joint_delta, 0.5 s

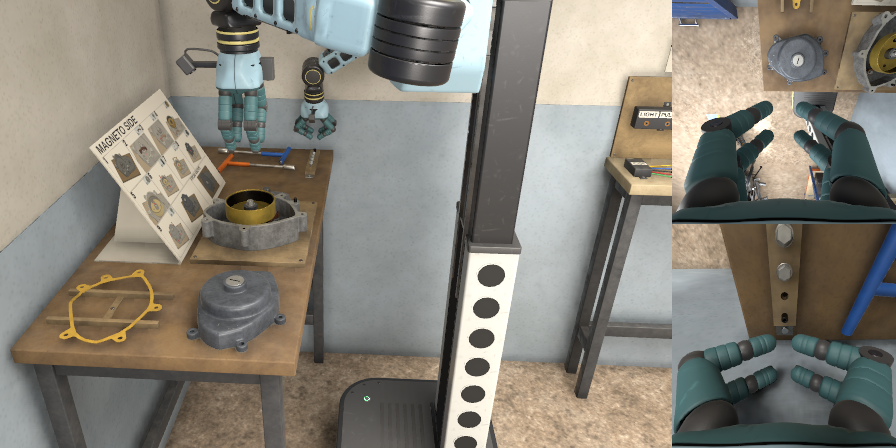R joints -13 69 -17 80 58 -58 4, 322 -571 886, 0 -19 -98, 100 0 0, 12, tips 19 -14 109, 19 14 109, -19 14 109, -19 -15 109. L joints 129 87 -121 132 -83 95 -45, 345 316 1207, 0 0 -100, 0 -100 0, 23, tips 18 20 131, 19 -19 131, -19 -20 131, -19 20 131. Torso joints 898. Base. Camera 157 1164 1520, 5 -88 -47, -100 -6 0

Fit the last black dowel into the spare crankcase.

R502495498494497503497499t500500500i500500500m500500500r500500500 L500500500500500500500501t500499500i500500500m500500500r500501500
